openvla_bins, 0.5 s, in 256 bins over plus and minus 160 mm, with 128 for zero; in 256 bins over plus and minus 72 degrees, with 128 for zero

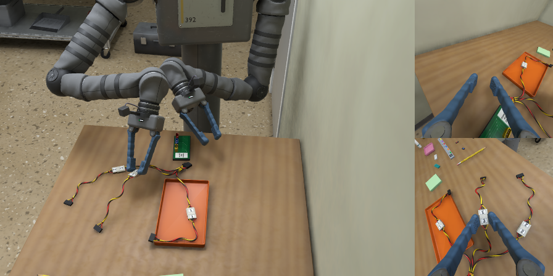R -204 88 1312, -19 98 1, -88 -18 45, 23. L 10 -2 1421, 50 84 -19, -80 37 -48, 33. Camera 971, 1 -78 -63

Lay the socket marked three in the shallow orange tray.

201 160 96 135 82 110 25 128 128 128 128 128 128 68
